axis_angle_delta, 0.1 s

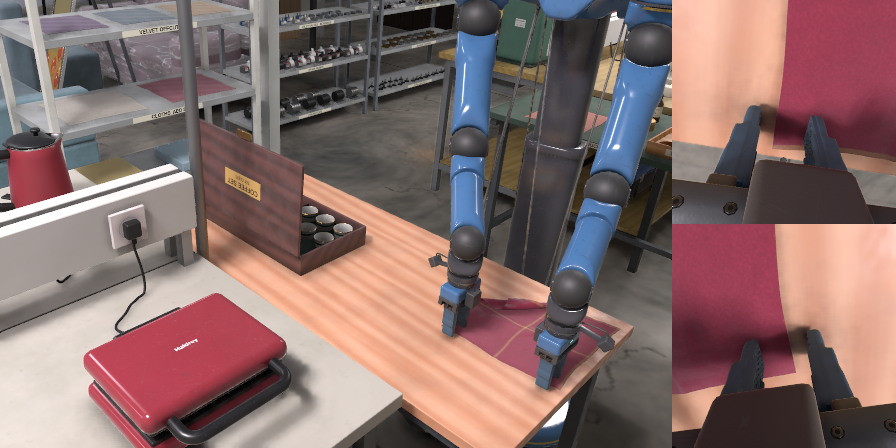R 575 34 19, 0 0 -100, 99 -16 0, 40. L 612 270 19, 0 0 -100, -99 16 0, 40. Base. Camera 1724 462 927, -73 -49 -48, -57 82 3

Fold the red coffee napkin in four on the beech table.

right position: 0.0 0.0 -0.8; rotation: 0.45 -0.85 -0.26 0.1
left position: -0.1 0.0 -0.8; rotation: 0.40 -0.77 -0.50 0.1
base: 0.0 0.0 0.0
